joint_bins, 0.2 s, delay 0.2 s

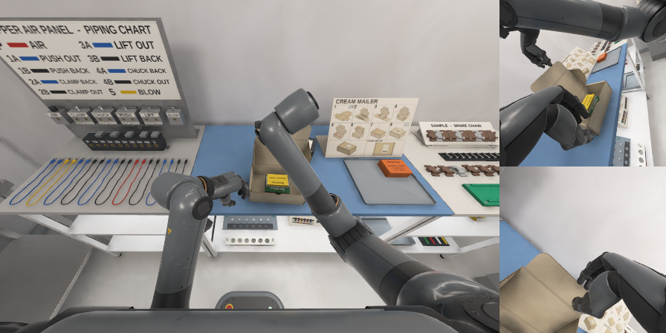R joints 33 13 -26 115 -15 -97 31, 607 -133 1183, 32 -21 -92, 94 -7 34, 25, tips 17 26 124, 25 67 124, 6 68 124, -14 68 121. L joints -11 -2 -29 144 13 -90 -21, 401 39 1053, 14 -16 -98, -64 74 -21, 21, tips 17 -28 124, 25 -65 125, 6 -66 125, -14 -66 121. Torso joints 764. Base. Head 0 49. Camera 128 0 1516, 66 0 -75, 0 -100 0

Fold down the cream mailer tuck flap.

126 128 127 123 126 136 131 69 128 128 128 128 128 128 128 128 128 128 128 128 128 128 128 128 128 128 128 55 128 128 128 128 128 128 128 128 128 128 128 128 128 128 128 128 128 128
